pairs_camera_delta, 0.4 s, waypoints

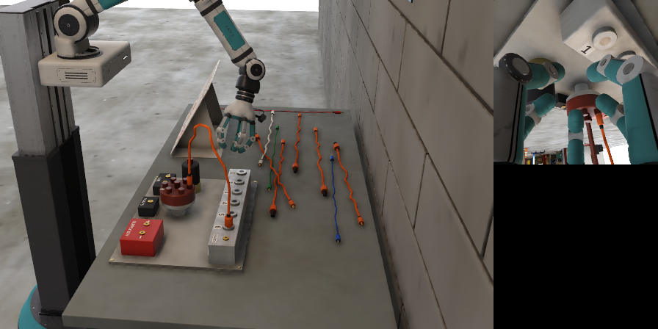R -49 -58 1752, -26 96 2, -20 -4 -98, 45, tips 0 -31 147, 29 -9 146, 18 25 147, -18 25 146, -29 -10 146. Base. Camera 832, 0 -91 -42

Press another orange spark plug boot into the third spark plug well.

position x=+0 y=+0 z=+0 rotation rx=-0.1 ry=+0.0 rz=+0.1 grip=+1 thumb thumb_x=+0 thumb_y=+0 thumb_z=+0 index index_x=+0 index_y=+0 index_z=+0 middle middle_x=+0 middle_y=+0 middle_z=+0 ring ring_x=+0 ring_y=+0 ring_z=+0 little little_x=+0 little_y=+0 little_z=+0 | base forward=+40 left=+12 turn_left=+0.0
